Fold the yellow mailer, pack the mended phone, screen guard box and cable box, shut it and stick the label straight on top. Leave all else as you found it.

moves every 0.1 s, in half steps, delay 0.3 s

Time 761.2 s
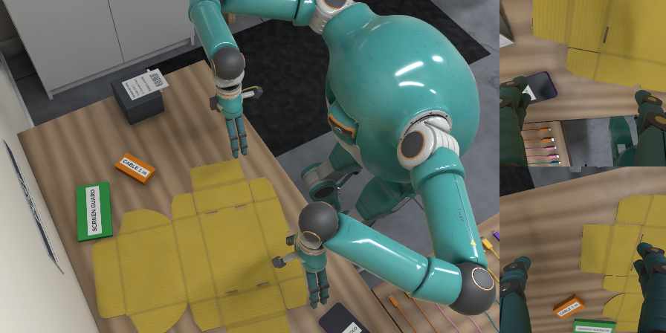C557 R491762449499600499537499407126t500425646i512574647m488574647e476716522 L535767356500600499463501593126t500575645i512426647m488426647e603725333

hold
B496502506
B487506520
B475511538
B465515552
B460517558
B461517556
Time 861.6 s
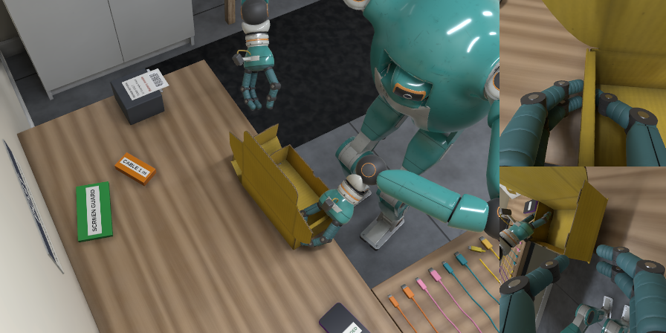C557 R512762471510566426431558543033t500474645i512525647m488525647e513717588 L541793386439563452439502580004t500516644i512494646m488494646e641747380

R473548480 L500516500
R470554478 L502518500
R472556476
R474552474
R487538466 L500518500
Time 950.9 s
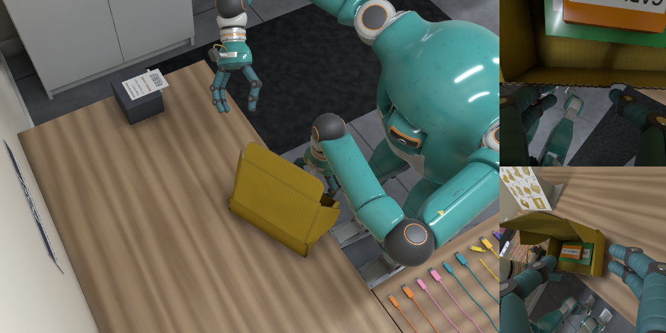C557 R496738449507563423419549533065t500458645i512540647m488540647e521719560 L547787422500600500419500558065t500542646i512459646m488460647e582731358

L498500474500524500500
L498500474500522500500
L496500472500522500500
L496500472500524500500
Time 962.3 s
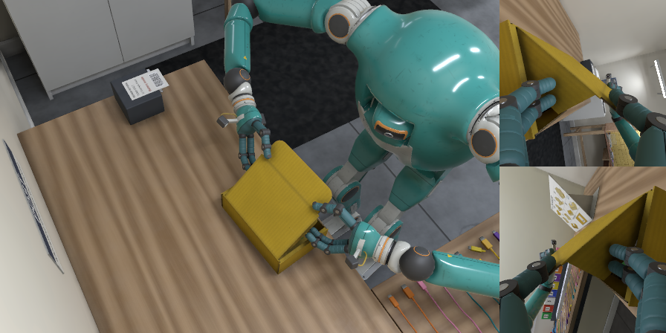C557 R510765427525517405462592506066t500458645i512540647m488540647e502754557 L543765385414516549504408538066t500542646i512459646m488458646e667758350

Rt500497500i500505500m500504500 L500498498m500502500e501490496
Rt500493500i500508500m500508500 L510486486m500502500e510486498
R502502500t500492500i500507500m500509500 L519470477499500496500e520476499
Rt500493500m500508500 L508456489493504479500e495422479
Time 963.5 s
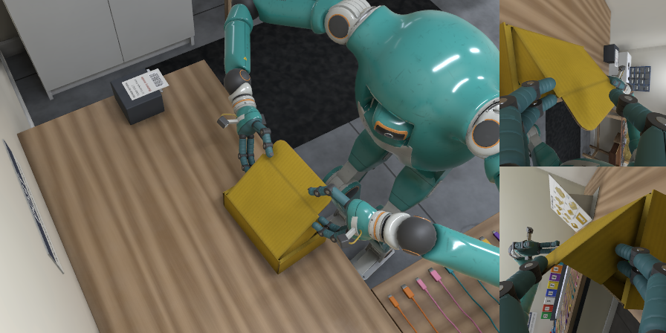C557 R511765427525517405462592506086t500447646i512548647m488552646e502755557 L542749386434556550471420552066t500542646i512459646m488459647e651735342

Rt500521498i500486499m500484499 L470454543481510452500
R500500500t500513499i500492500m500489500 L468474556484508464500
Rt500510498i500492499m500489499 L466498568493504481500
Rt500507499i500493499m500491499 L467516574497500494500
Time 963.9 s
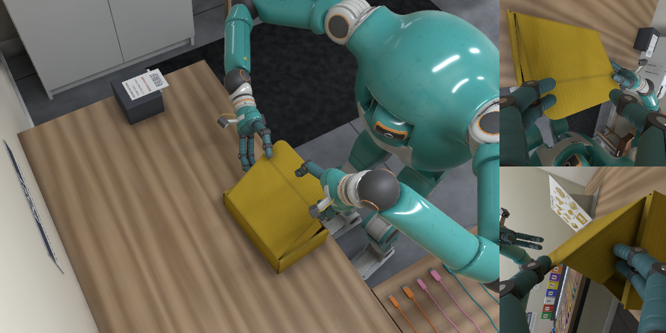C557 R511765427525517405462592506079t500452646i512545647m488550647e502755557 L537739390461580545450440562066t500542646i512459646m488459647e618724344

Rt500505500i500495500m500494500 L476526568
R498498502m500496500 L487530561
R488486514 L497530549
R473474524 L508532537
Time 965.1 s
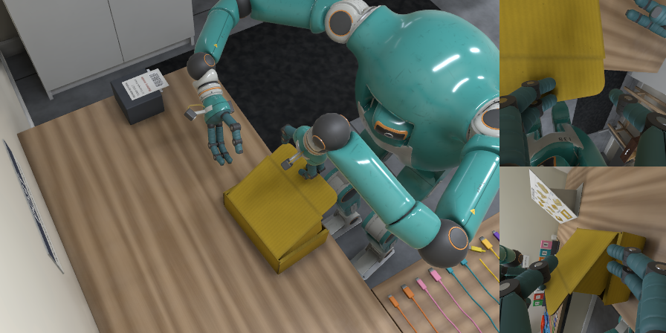C557 R491760428534540415454586522066t500458645i512541647m488541646e495745548 L532750420482590539441458569065t500542646i512459646m488460647e596725354

R464518437530474512500 L511530508
R487524429524470510500 L511532508
R520532420513468506500 L511536508
R553538413505464503500 L511542508
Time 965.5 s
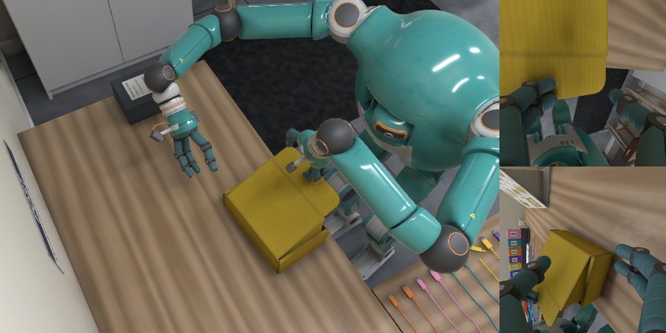C557 R474762418543565437443573538079t500451645i512547646m488548646e487740517 L535756422482590539441458569065t500542646i512459646m488460647e597728353

R579540419498462502500 L509544509
R594532429496462499500 L509544507m500499500
R596526441496464499500 L509540509500500502500
R591522448496466499500 L511540508
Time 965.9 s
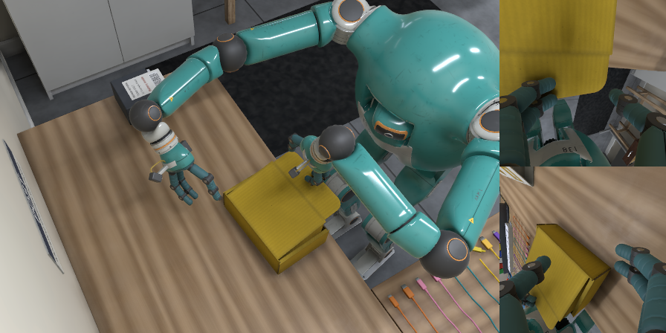C557 R478769401553573457432567529079t500451645i512548646m488548646e492736486 L537764424482590539441458569065t500542646i512459646m488460647e599733352

R575516462496470499500 L509534509497500505500
R557510479498476498500 L509530507493500509500
R543506493498478498500 L505530503492500511500
R536504500498478500500 L498532500492500511500i500497501
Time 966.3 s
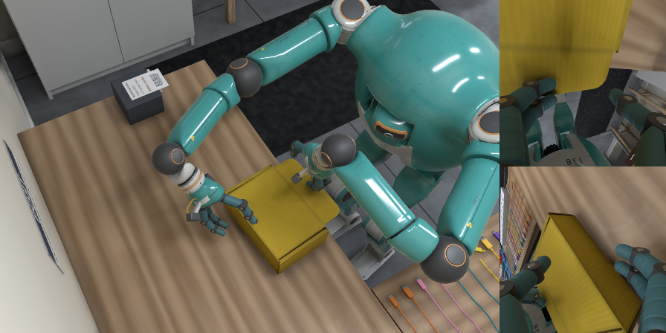C557 R499775388564572472427568507079t500451645i512548646m488548646e502737467 L539773425481590539441458569065t500542646i512460646m488459647e601738352

R523502503500484500500 L491534495492500511500i500496502
L489532494494500511500i500495502
L489522496497500509500i500493502
Li500491502
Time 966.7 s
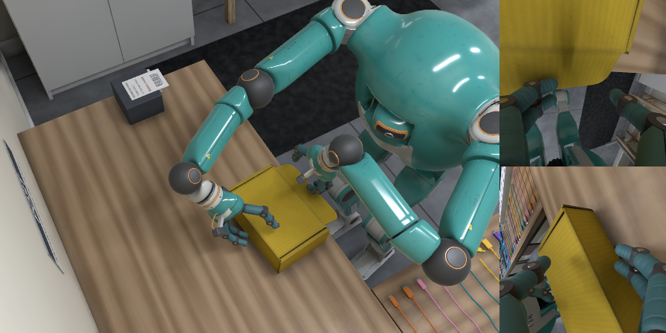C557 R510777385568571483427568493079t500451645i512548646m488548646e507737460 L540779426474591533445458572064t500542646i512463645m488459647e602740351

Li500490502
hold
Li500491501
hold
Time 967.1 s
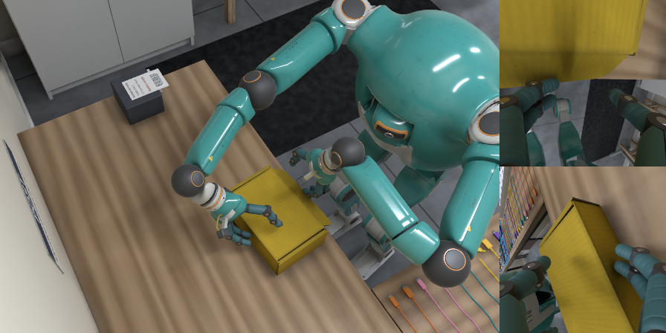C557 R511777386569571485428568491080t500451645i512548646m488548646e508737459 L539782425469590530447458574063t500542646i512463646m488459647e603742351

L498502498i500492501
Rm500499500 L505492503503500495500
L514478510508500489500
L523470517513500482500i500495500
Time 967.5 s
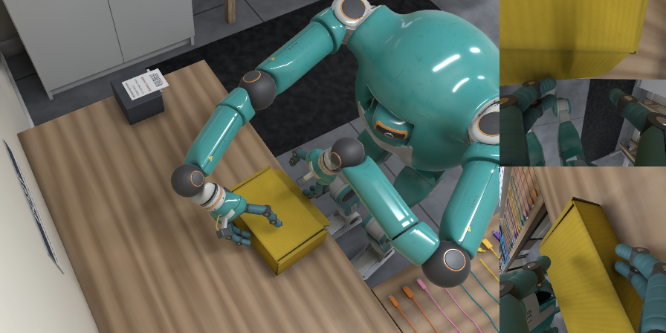C557 R511777386569571485428568491080t500451645i512548646m488549646e508737459 L539783425469590530447458573065t500542646i512460647m488459647e603742351

L530464522515502479500
Rm500499501 L523454517515502481500i500500499
L514446510514500484500i500504499
L505450503510500488500i500506499
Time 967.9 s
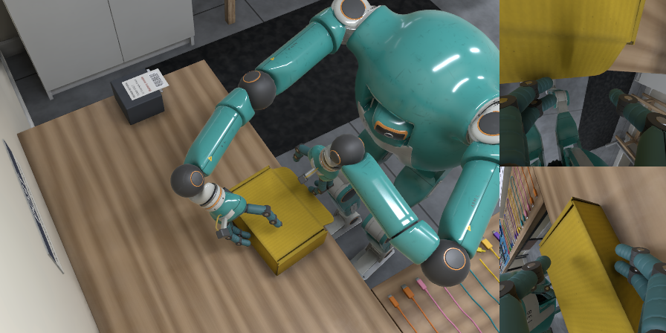C557 R511777386569571485428568491080t500451645i512548646m488548646e508737459 L542779428476591535443458571068t500542646i512455648m488459647e602741352

L500460500507500491500
L500476500
Rm500499500
hold
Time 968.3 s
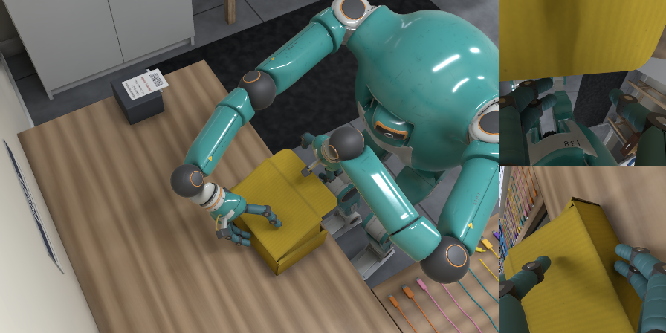C557 R511777386569571485428568491080t500451645i512548646m488548647e508737459 L546768430487589544439458567067t500542646i512457647m488459647e600737352

hold
R502500500500502500500 L487492484506502489500
R504500501m500499499 L477486471513504482500
R504502501500502500500 L475492471510504488500
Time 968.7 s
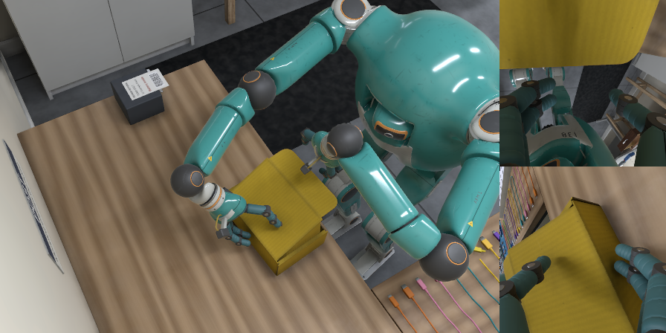C557 R511777386569571485428568491079t500451645i512548646m488548647e508737459 L546765430489589545438459566065t500542646i512459646m488459647e600736352

R504502499500504500500 L479506481502502498500
L484518488493500509500
R502500502 L487528492488500516500
Rm500496501 L489532492489500518500
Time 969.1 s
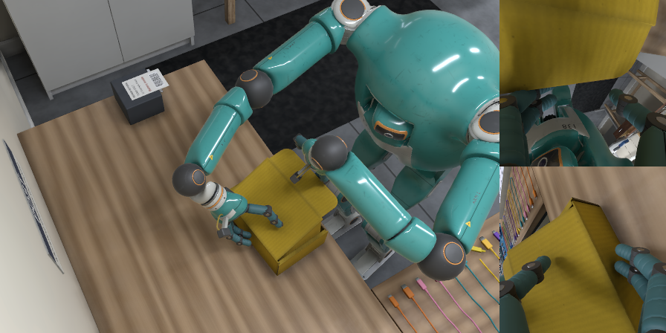C557 R512777386568571484427568492080t500451645i512548646m488548646e507738461 L542763426498586551436460565065t500542646i512459646m488459647e599736353

R502502502502500498500m500495501 L486532490488502516500i500501500
Rm500494501 L479526485492502511500
Rm500493501 L473518480495502509500
Rm500492501 L470510478494502511500e502494498
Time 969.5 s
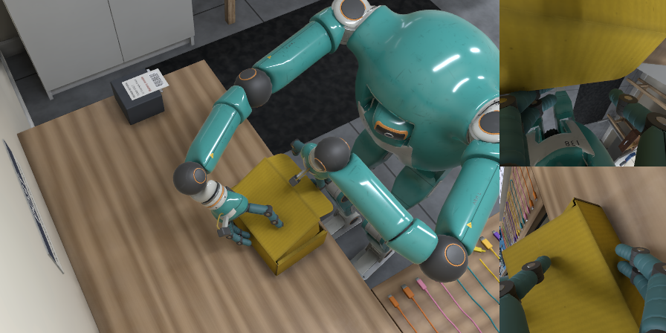C557 R512777385568571483427568492081t500451645i512548646m488552646e506738462 L540769424489589544439459568066t500542646i512459646m488459647e600737352

Rm500492501 L473506480490502514500i500502500
Rm500492501 L473502480485502523500
Rm500492501 L475500482480502527500
R506508501501500506500t500501501 L484500488483502523500
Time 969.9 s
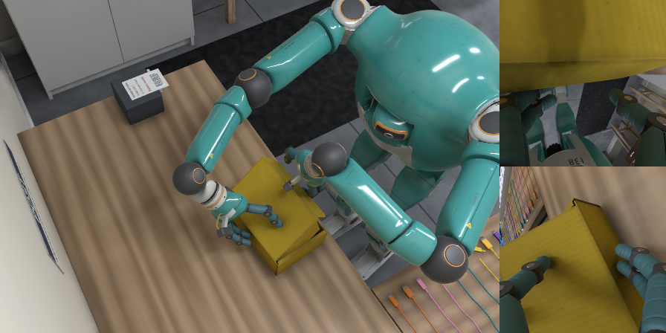C557 R511776385568571482427568492081t500451645i512548646m488550646e506738462 L534772420482590539442458570066t500542646i512459646m488459647e600738352

R508512501502500512500t500503501m500494500 L493500497488502516500
R508514501502500514500 L500500500492500511500
R508516499502502514500t500506501m500498499 L500500500493500509500
R508516499500502514500t500507501m500500499 L500500498491502509500
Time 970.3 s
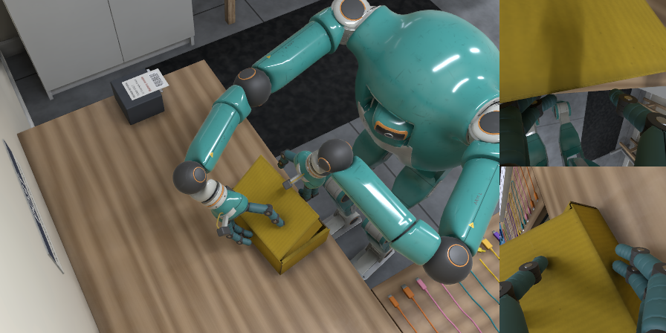C557 R512776386568571482427568493082t500448645i512548646m488546647e505738462 L530773417470590530448458574065t500542646i512460647m488459647e601737351

R508518499500502516500t500508501m500501500 L500498498491502509500
R508518499502502516500t500508501m500502500 L502498500492502511500i500500501
R506518499502502514500 L502500500494500511500
R506518499502502514500t500508500m500502500 L500500500495500507500
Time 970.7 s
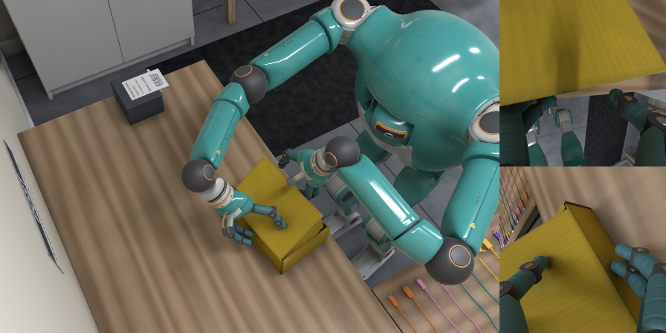C557 R513778385561577482421561494081t500448645i512548646m488544646e503739465 L531774417463589525452458577065t500542646i512460647m488459647e602737351

R506518499502502516500m500502500
R506520499502502516500t500508500m500502500 L500496500i500501499
R506522499502502516500t500508501 L502496500i500501499
R506522497502502512500m500501500
